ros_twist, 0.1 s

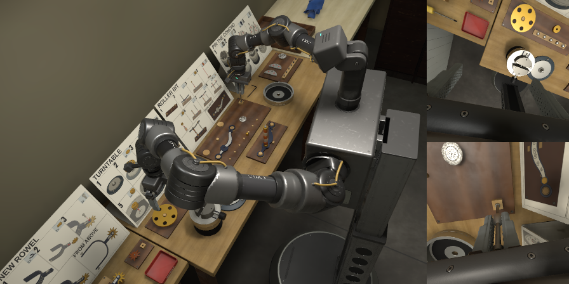R 580 -509 943, 0 0 -100, 100 -9 0, 14. L 549 315 1230, 0 0 -100, 0 -100 0, 110. Base. Camera 34 868 2261, 32 -58 -75, -93 -36 -12

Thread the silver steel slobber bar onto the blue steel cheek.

right_twist: {linear: {x: -0.006, y: 0.004, z: 0.108}, angular: {x: 0.00, y: 0.00, z: 0.00}}
right_gripper: {position: 0.000}
left_twist: {linear: {x: 0.000, y: 0.000, z: 0.000}, angular: {x: 0.00, y: 0.00, z: 0.00}}
left_gripper: {position: 0.110}
cmd_vel: {linear: {x: 0.000, y: 0.000}, angular: {z: 0.00}}
